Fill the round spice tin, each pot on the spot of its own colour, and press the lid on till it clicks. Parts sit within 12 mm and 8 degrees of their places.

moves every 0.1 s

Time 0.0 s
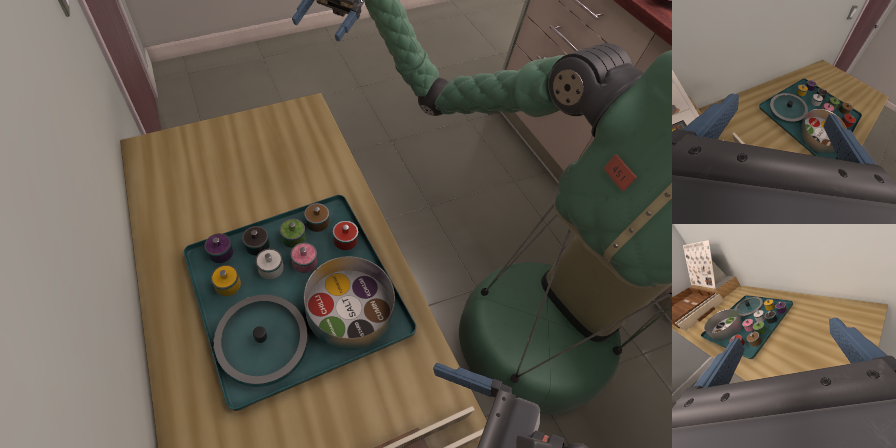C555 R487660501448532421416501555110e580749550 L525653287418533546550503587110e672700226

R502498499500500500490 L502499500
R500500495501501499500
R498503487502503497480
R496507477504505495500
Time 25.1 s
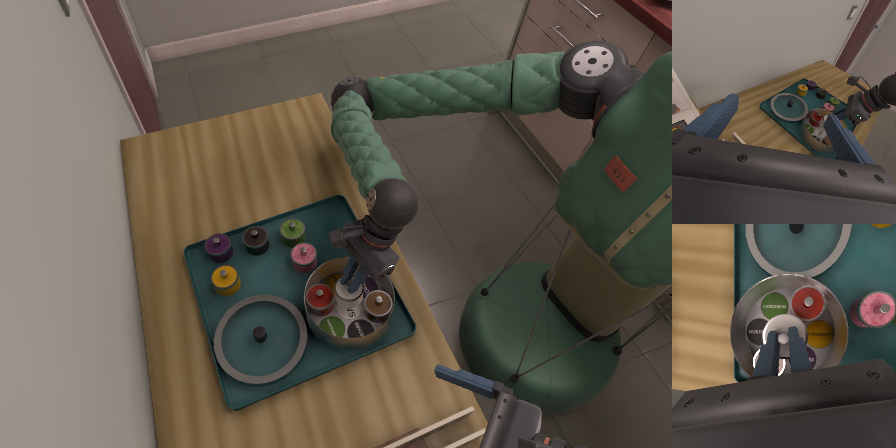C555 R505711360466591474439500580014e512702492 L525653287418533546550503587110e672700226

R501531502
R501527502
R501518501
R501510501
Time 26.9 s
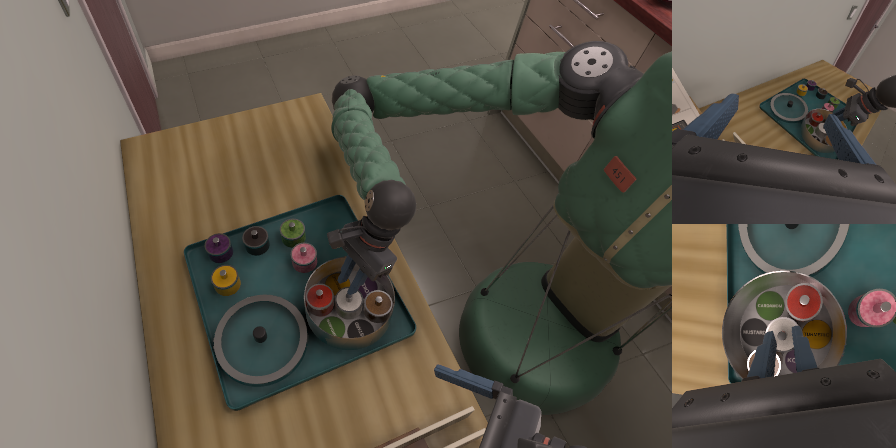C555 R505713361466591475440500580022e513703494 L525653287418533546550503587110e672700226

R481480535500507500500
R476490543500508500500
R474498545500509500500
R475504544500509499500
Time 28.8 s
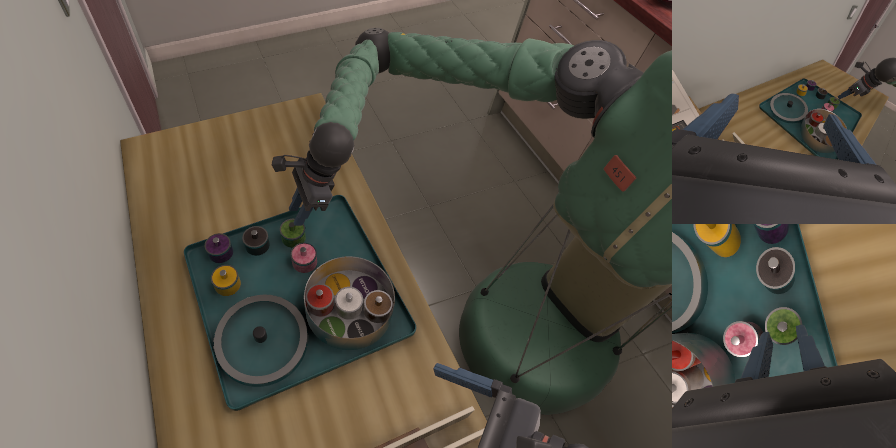C555 R476716407461591487468500595032e528695534 L525653287418533546550503587110e672700226

hold
hold
hold
R498506499
R495513497
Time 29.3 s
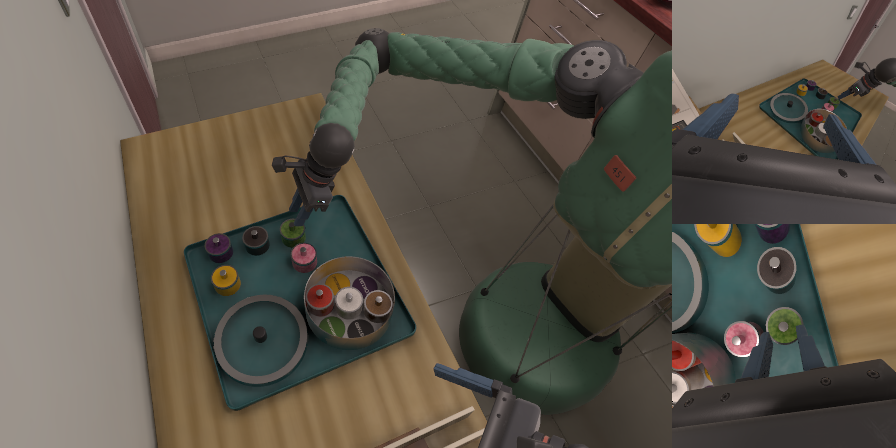C555 R476717407461591487468500595032e528696533 L525653287418533546550503587110e672700226

R494516497
R495514498
R497509499
R498504500
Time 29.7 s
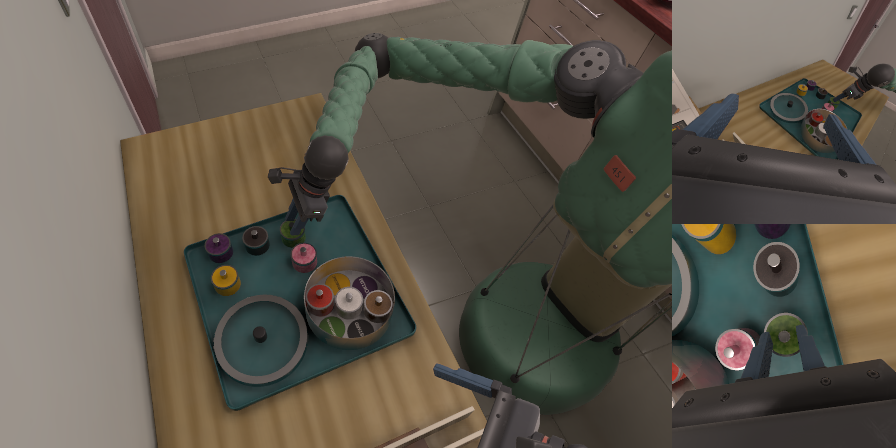C555 R473724406462591487468500595032e528698532 L525653287418533546550503587110e672700226

R500501500
hold
R501498500500500500475
hold
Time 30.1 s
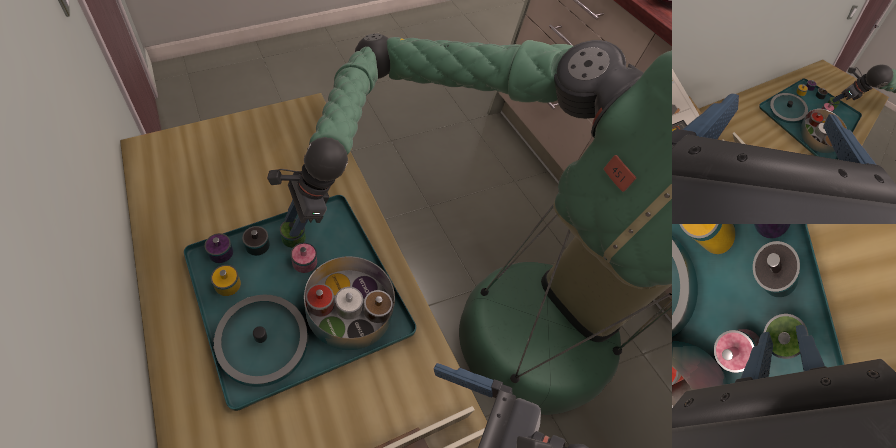C555 R473725406461591487468500595032e528698532 L525653287418533546550503587110e672700226

hold
hold
R501497500
R501489500
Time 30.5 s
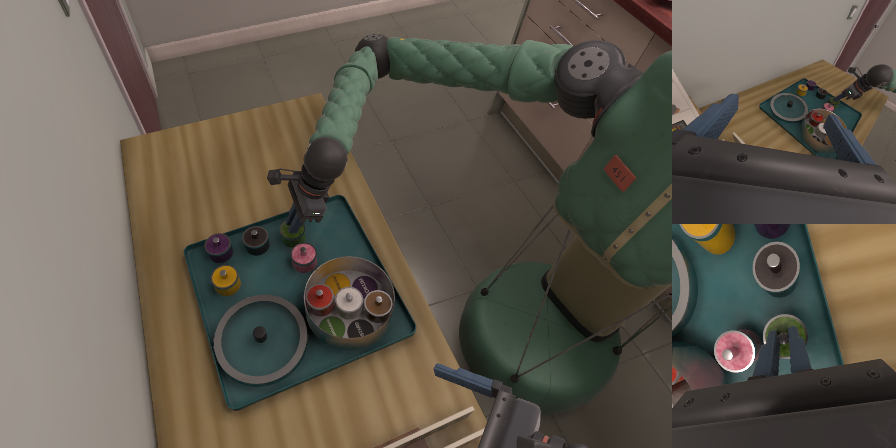C555 R473725406462591487468500595013e528698532 L525653287418533546550503587110e672700226

R501479500
R501467499
R504460495500499500500
R510463478500496500500
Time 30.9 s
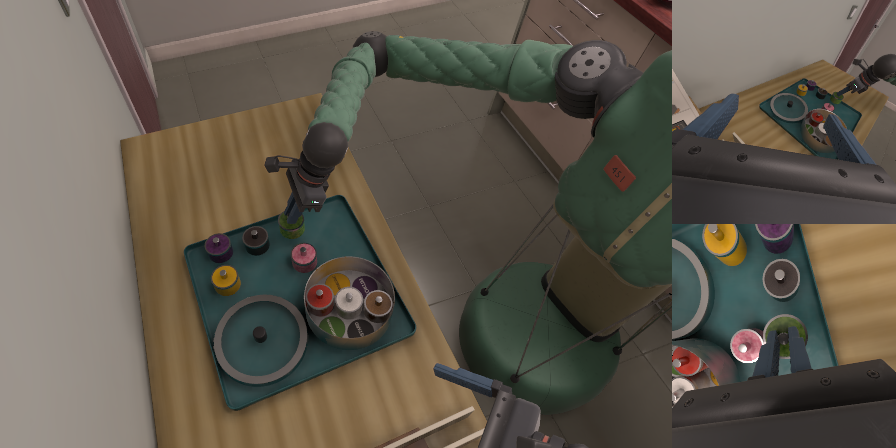C555 R473712405462591487468500595013e526695530 L525653287418533546550503587110e672700226

R517472460500493500500
R520482450501491500500e477503453
R522489448500491500500e479502452
R523493448500491500500e482506452
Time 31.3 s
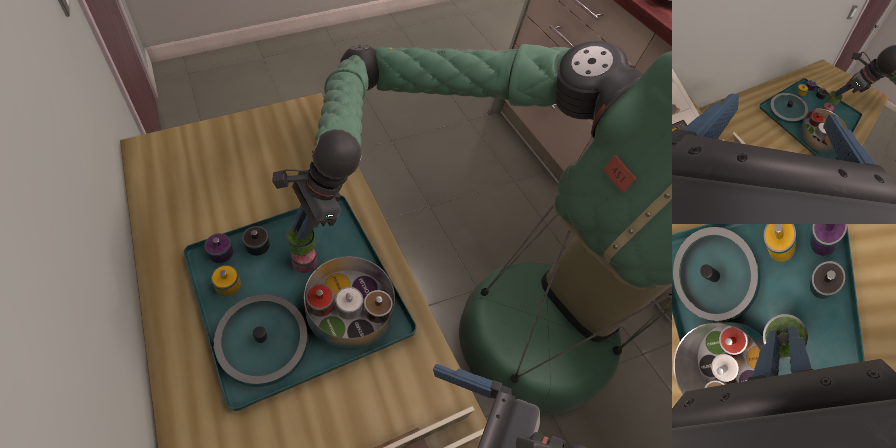C555 R481704385464592483457500590013e517695513 L525653287418533546550503587110e672700226

R523495448499491500500
R523497447499490500500
R522500450500491501500
R520502455500492501500
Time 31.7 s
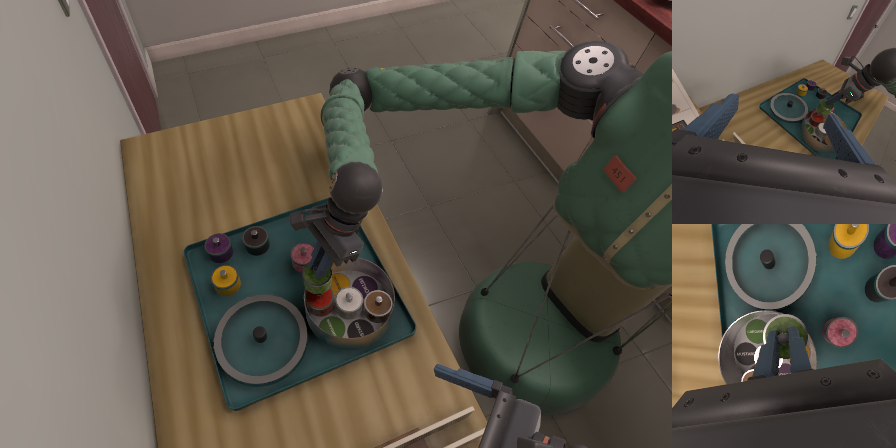C555 R491704362466591478445500583013e511697492 L525653287418533546550503587110e672700226

R517504462499493500500
R513504471499494500500
R508503482500496500500
R505501491
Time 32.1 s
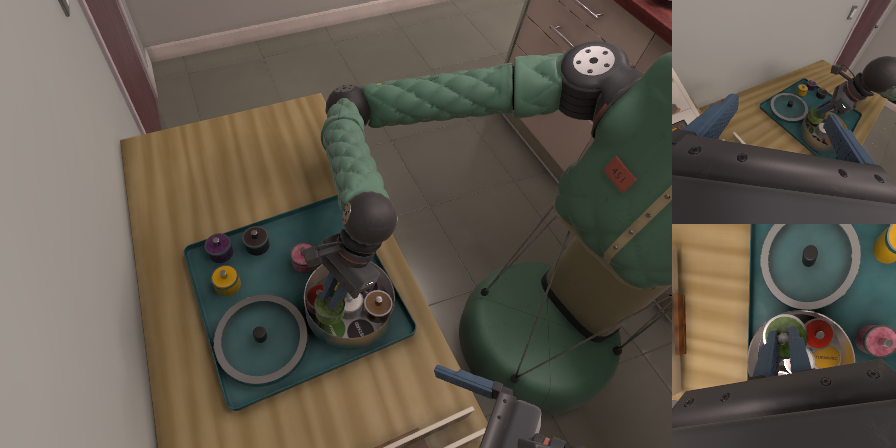C555 R496706348468591475438500578013e509699480 L525653287418533546550503587110e672700226

hold
hold
hold
hold
R500498502
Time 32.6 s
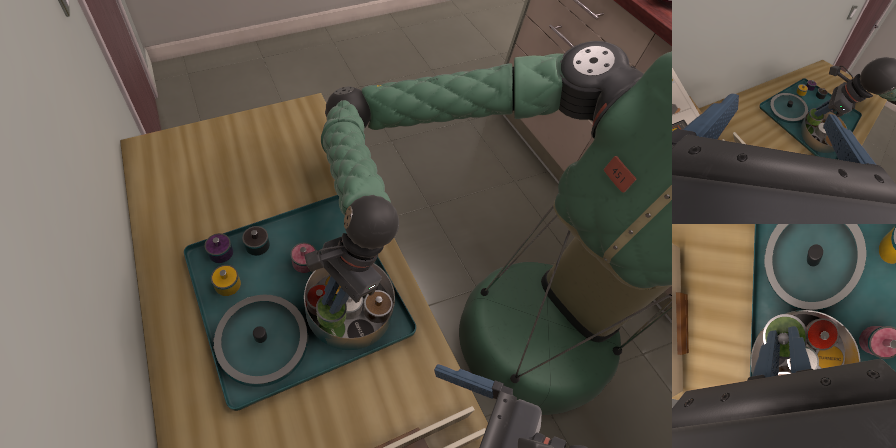C555 R497706347468591475437500578013e509699479 L525653287418533546550503587110e672700226

R499499503
hold
hold
hold
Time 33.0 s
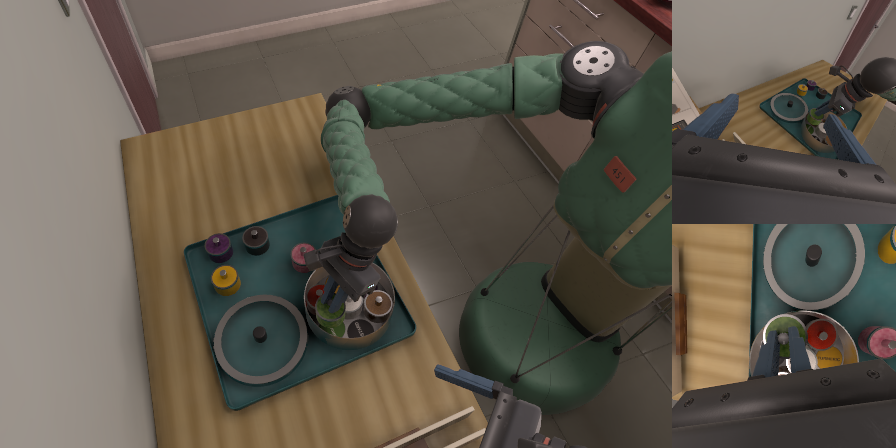C555 R496706348468591475437500578013e509700480 L525653287418533546550503587110e672700226

R501507501
R501516501
R501526501
R501531501
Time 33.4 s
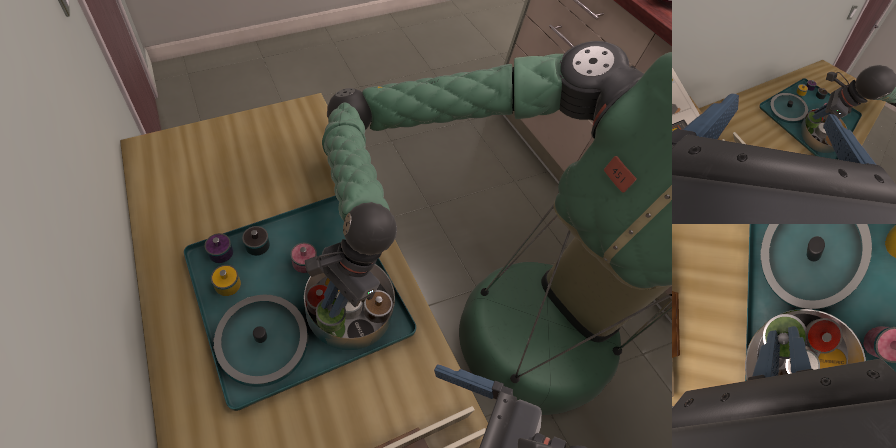C555 R496711347468591475437500578013e510703481 L525653287418533546550503587110e672700226

R501527501
R501519501
R501511501
R501504501499500500510
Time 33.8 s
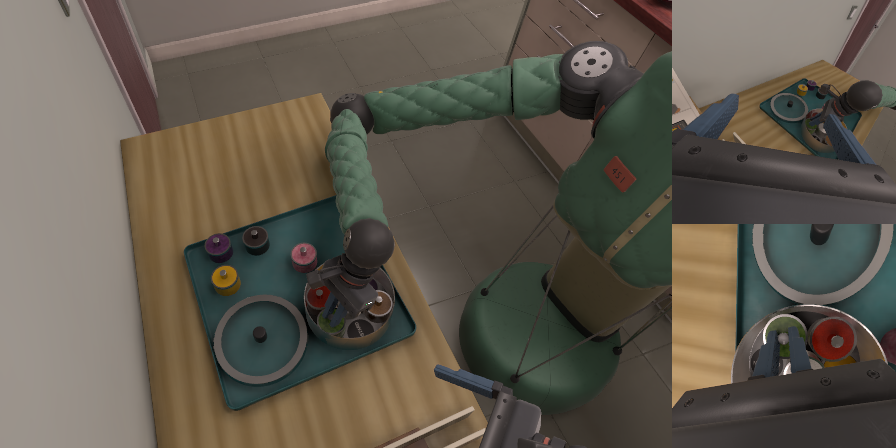C555 R496723347468591475437500578013e512707482 L525653287418533546550503587110e672700226

R500501501499500500509
R500500502500500500500
hold
hold
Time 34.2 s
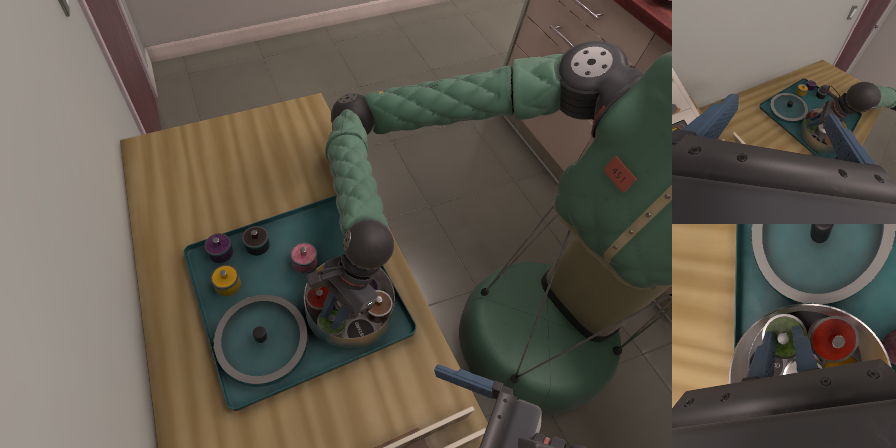C555 R496724347468591475437500578022e512708483 L525653287418533546550503587110e672700226

hold
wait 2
R501489501
R500478501
R496468503
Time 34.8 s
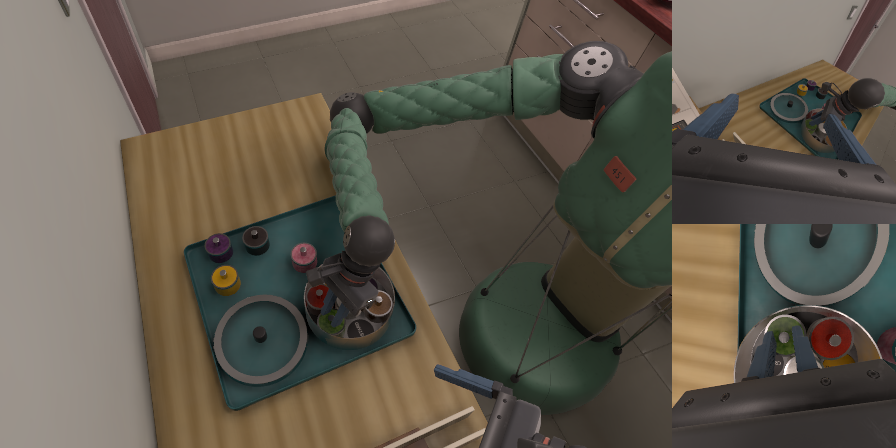C555 R496719347468591474437500578022e511706482 L525653287418533546550503587110e672700226

R490464507500502500510
R476469516499504501500
R462478524499506501500
R454491529500506501500
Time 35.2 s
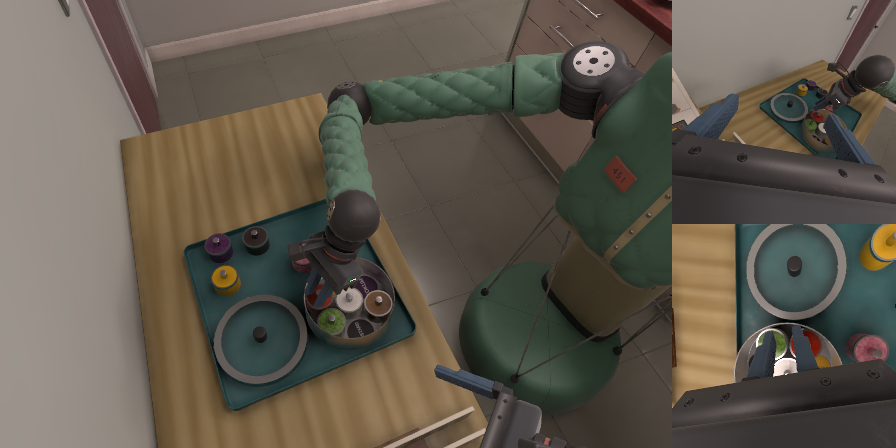C555 R486707354466591476442500581022e510699486 L525653287418532546550503587110e672700226

R453497528499506501500
R451502528499507502500
R453506527499507502500
R452509526499507502500
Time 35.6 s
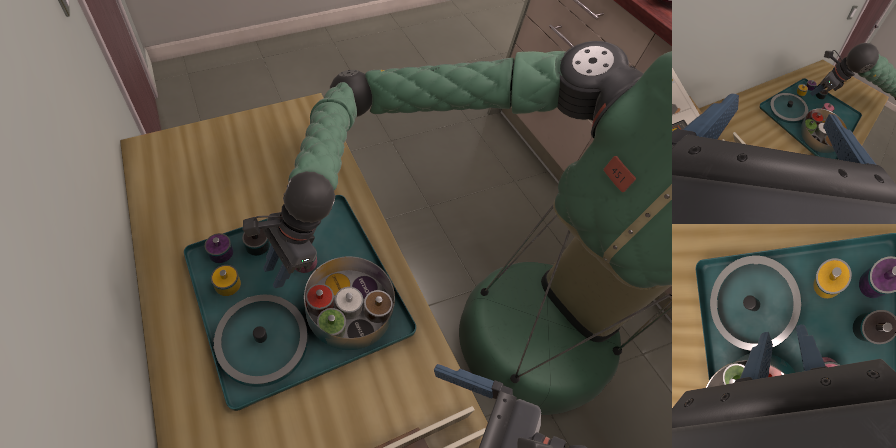C555 R465708365462590478450500587032e512698494 L525653287418533546550503587110e672700226

R453511525499507501500
R457512522499506501500
R463512517500505502500
R472510511500504502500
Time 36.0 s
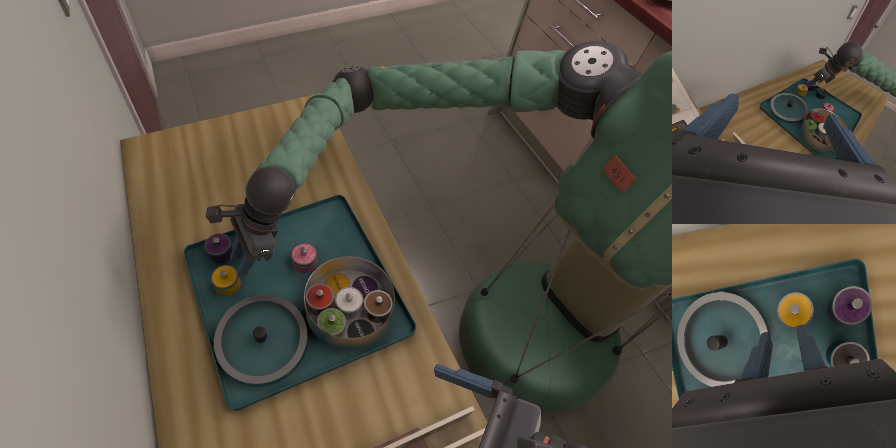C555 R446714374459589481458500591032e513699498 L525653287418533546550503587110e672700226

R482508507500503501500
R492503504
R498500502
hold
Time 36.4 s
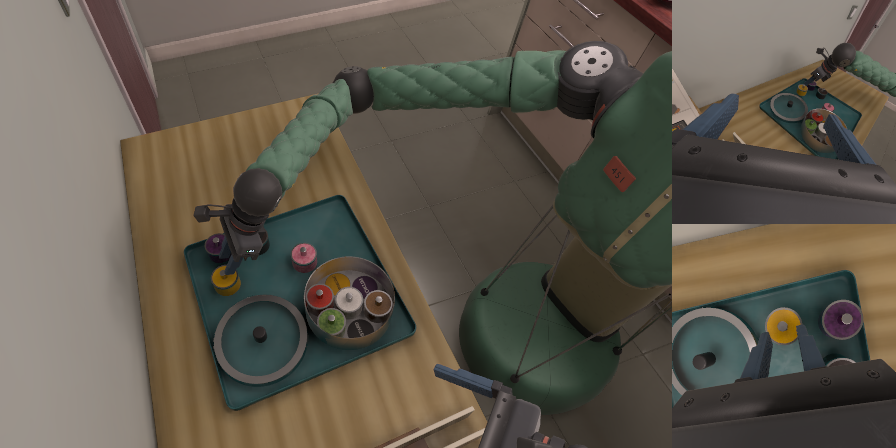C555 R441717376458589482460500592032e513699499 L525653287418533546550503587110e672700226

hold
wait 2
R501498499
hold
hold
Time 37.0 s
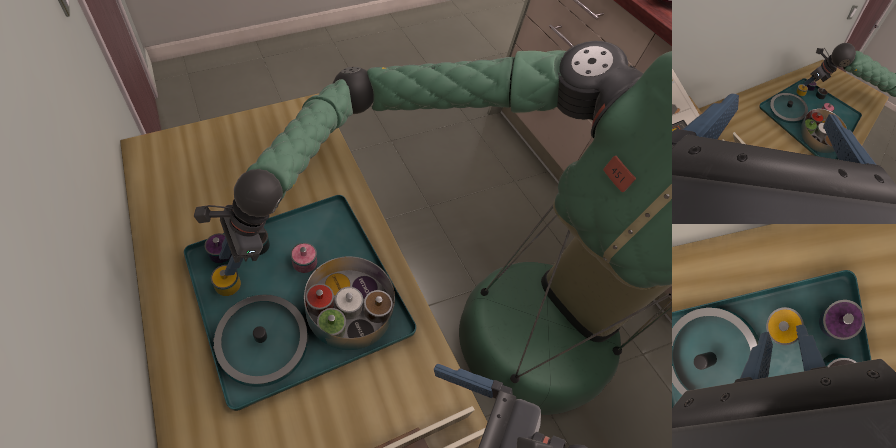C555 R441717376458589482460500592032e513699498 L525653287418533546550503587110e672700226

hold
R498506499
R495513498
R494515497
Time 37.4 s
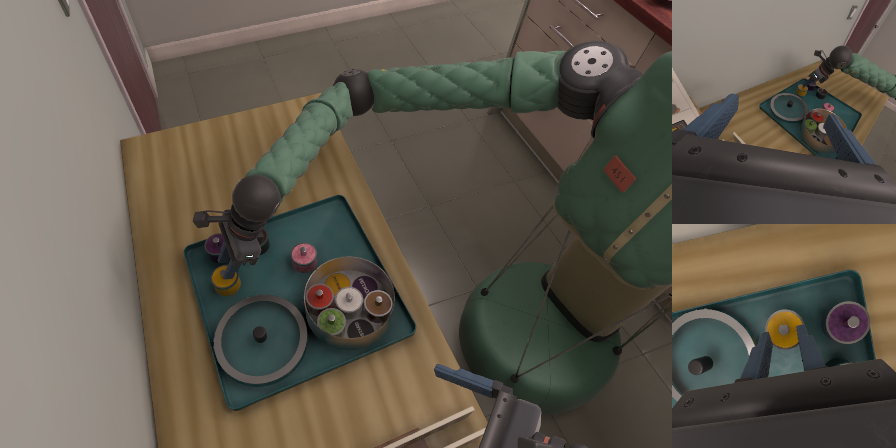C555 R439720375458589482460500592032e513700497 L525653287418533546550503587110e672700226

R494513497
R496509498
R498505500
hold
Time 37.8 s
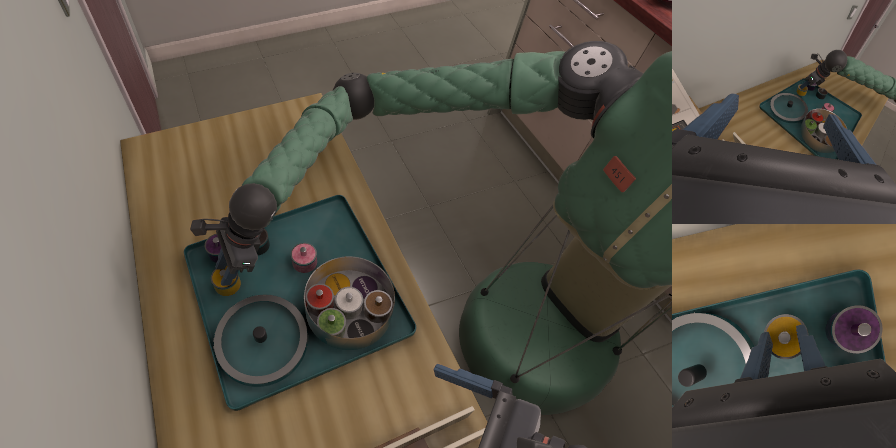C555 R438725374458589482460500592032e513702496 L525653287418533546550503587110e672700226

hold
R501498501499500500474
hold
hold
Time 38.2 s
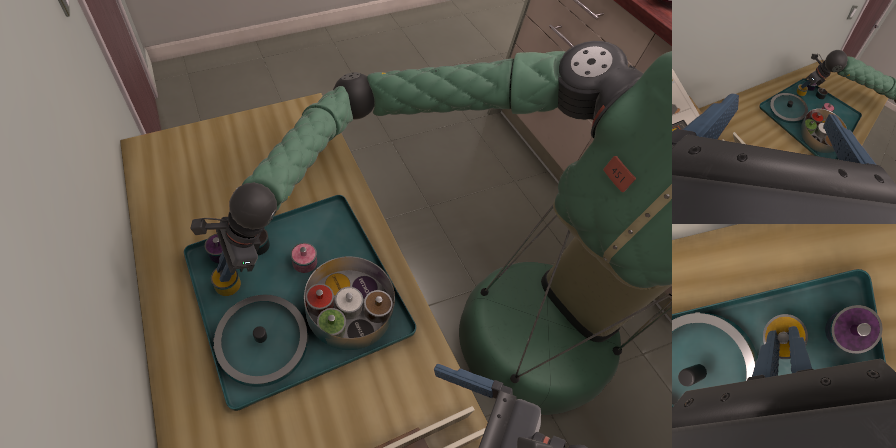C555 R438725374458589481460500592014e513702497 L525653287418533546550503587110e672700226

hold
R501497500
R502491500
R506483501
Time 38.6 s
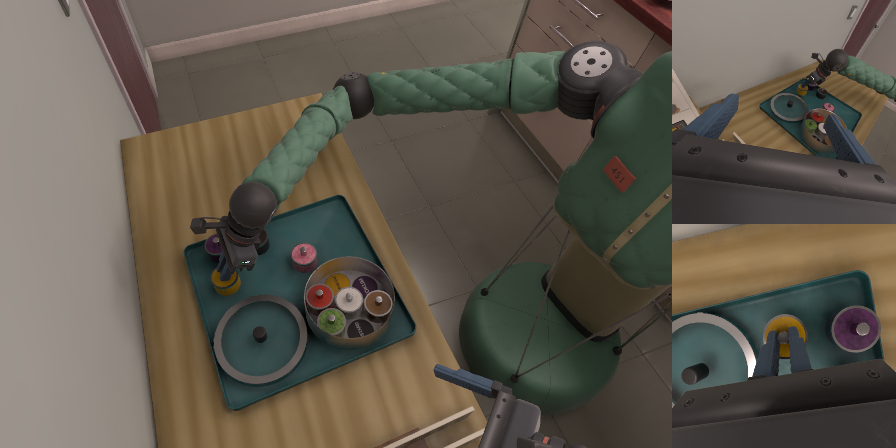C555 R438723374458589481460500592014e513702496 L525653287418533546550503587110e672700226

R517477501500499500500e497491499
R529474501500498500500
R539476501500497500500
R545479500500497500500
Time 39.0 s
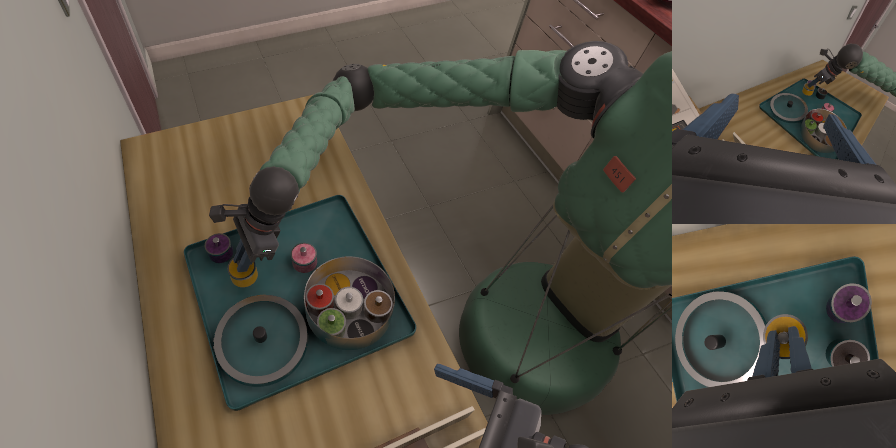C555 R451713374459589480457500590014e513698500 L525653287418533546550503587110e672700226

R548482500500497500500
R549484500500497500500
R549486500500496499500
R549488501500496499500
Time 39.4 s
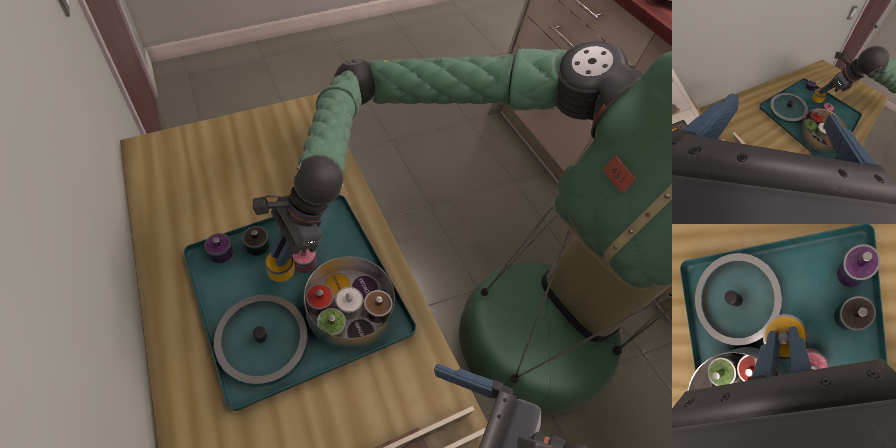C555 R472707374460589478453500588014e514697504 L525653287418533546550503587110e672700226

R550491501500496500500
R550493501500497500500
R545496501500497499500
R540499500500497499500
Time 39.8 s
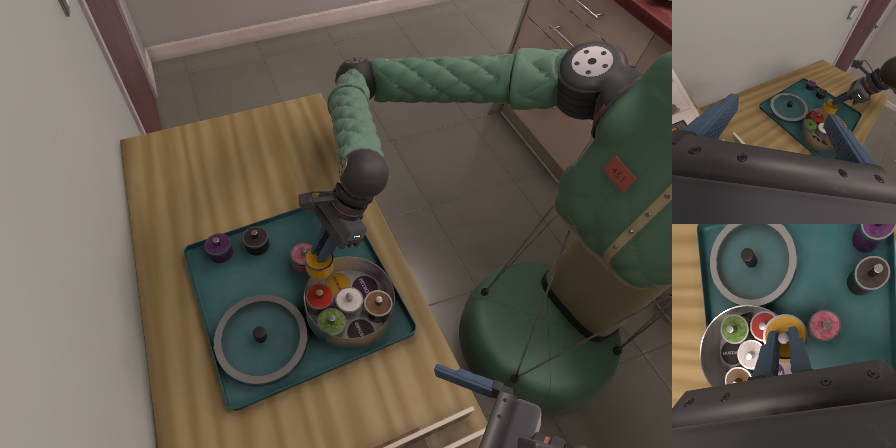C555 R492705374461589476449500586014e515698506 L525653287418533546550503587110e672700226

R530501500
R521502500500498500500
R511501500
hold
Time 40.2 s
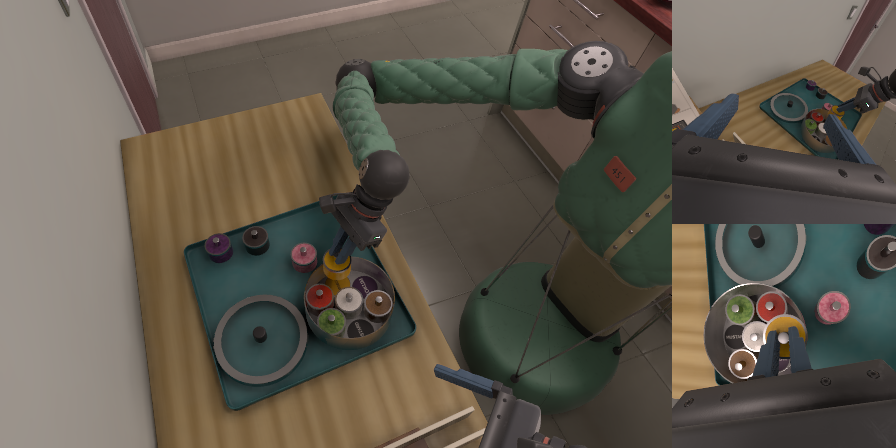C555 R500706374461589475447500585014e515699506 L525653287418533546550503587110e672700226

hold
hold
R501507501
R502517501
R502526501
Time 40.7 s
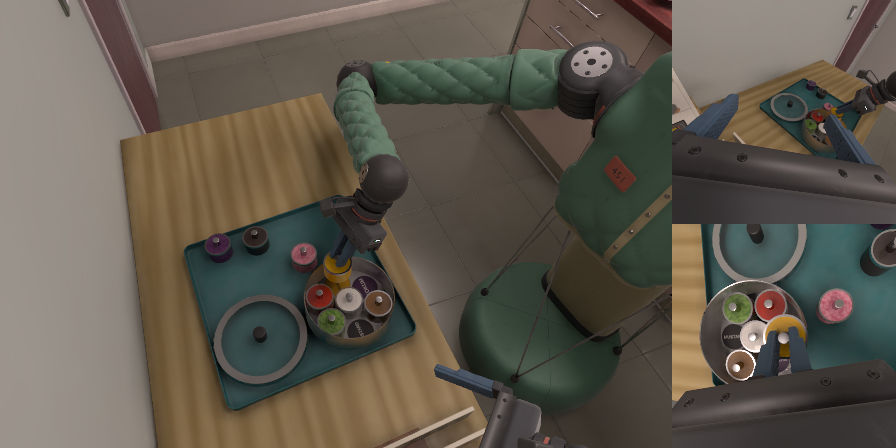C555 R500710374461589475447500585014e516701507 L525653287418533546550503587110e672700226

R501530501
R500527501e505511503
R501520501e503507501
R501510501
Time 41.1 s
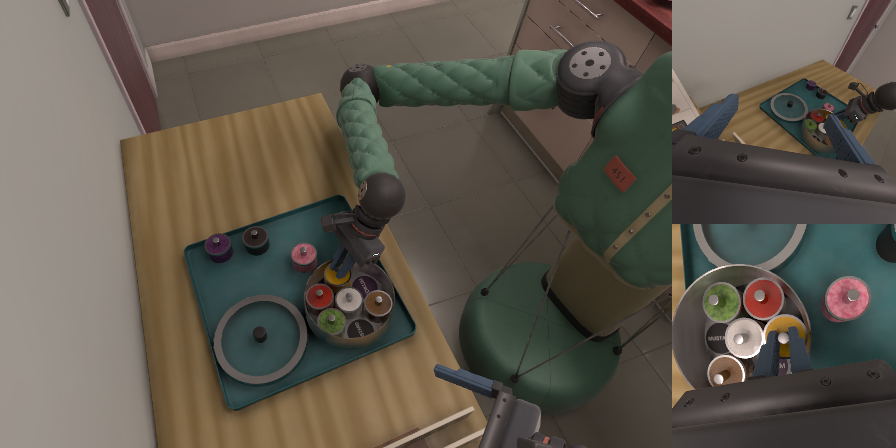C555 R500722374461589475447500585014e518705509 L525653287418533546550503587110e672700226

R501506501500500500510
R501501501500500500508
R501499501
hold
